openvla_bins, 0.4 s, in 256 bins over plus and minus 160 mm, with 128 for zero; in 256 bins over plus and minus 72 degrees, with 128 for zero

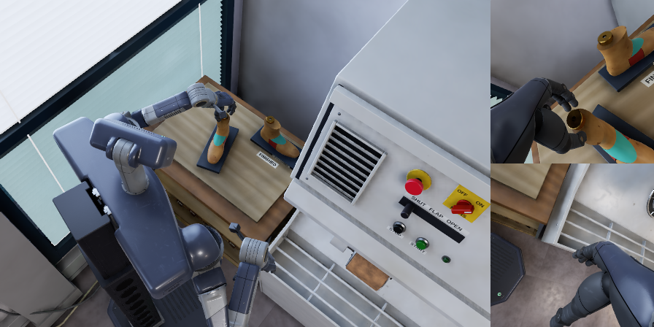R 14 337 1458, -39 66 64, 71 -23 67, 96, tips 15 -12 123, 21 106 124, 4 106 125, -13 107 122, -28 104 102. L -83 -192 1833, -5 50 87, -72 58 -37, 42, tips 15 -18 125, 24 -75 125, 7 -75 125, -10 -41 66, -21 -39 59. Base. Camera 1666, 6 -50 -86

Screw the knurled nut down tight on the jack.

128 128 128 128 128 128 255 128 128 128 128 128 128 128 128 128 128 128 128 128 128 128 129 128 128 130 105 88 76 128 122 128 128 133 128 128 134 128 128 128 128 128 128 128 128 128 128
